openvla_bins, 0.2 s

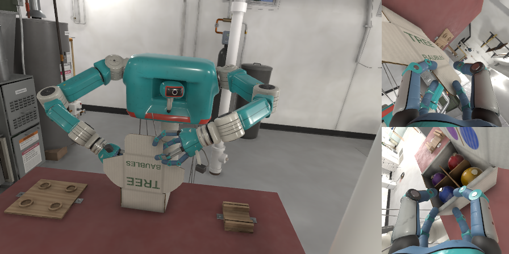R -218 158 868, 76 63 15, -64 70 33, 45, tips 0 -29 123, 29 0 123, 0 30 123, -29 0 123. L -88 75 702, -91 35 22, -9 35 -93, 46, tips 0 29 123, 29 0 123, 0 -30 123, -30 0 123. Base. Camera 564, 9 -93 -36

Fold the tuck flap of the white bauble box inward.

128 128 128 128 128 128 92 128 128 128 128 128 129 128 128 128 128 128 128 114 126 129 128 128 128 93 128 128 128 128 128 128 128 128 128 128 128 128 128 128 128
